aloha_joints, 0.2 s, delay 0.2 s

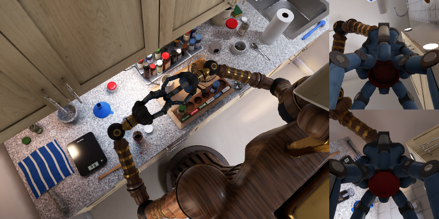R joints 78 42 -106 124 116 -45 6, 482 42 330, 0 100 0, 96 0 27, 48, tips 0 -34 179, 34 0 179, 0 34 178, -34 0 179. L joints 96 26 -98 123 111 -75 -124, 483 61 330, 0 -100 0, 87 0 -49, 48, tips 0 33 178, 33 0 178, -1 -35 178, -34 -1 178. Torso joints 523. Base. Camera 171 337 1333, 25 -23 -94, -60 -80 3
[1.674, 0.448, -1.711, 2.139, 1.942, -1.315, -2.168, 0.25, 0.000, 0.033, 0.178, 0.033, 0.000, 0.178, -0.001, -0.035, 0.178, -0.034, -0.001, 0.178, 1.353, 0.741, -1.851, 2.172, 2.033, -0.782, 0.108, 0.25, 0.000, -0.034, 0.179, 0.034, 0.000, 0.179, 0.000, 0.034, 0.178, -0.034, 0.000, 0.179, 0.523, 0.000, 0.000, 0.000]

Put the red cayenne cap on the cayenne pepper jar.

[1.674, 0.448, -1.710, 2.139, 1.942, -1.315, -2.167, 0.26, 0.000, 0.034, 0.179, 0.034, 0.000, 0.179, -0.001, -0.037, 0.179, -0.035, -0.001, 0.178, 1.356, 0.741, -1.852, 2.172, 2.033, -0.784, 0.107, 0.17, 0.000, -0.021, 0.173, 0.014, 0.001, 0.169, 0.001, 0.015, 0.170, -0.012, 0.000, 0.169, 0.523, 0.000, 0.000, 0.000]
